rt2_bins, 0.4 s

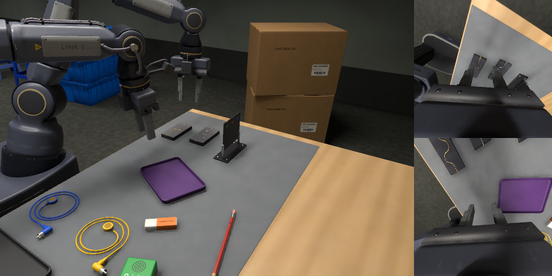R 353 317 886, 1 13 -99, 96 -29 -3, 40. L 313 532 901, 4 -13 -99, 91 42 -2, 40. Camera 899 -139 1240, -54 70 -48, 79 61 1

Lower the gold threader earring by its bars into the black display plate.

0 103 188 110 134 121 196 162 123 132 99 123 123 69 161
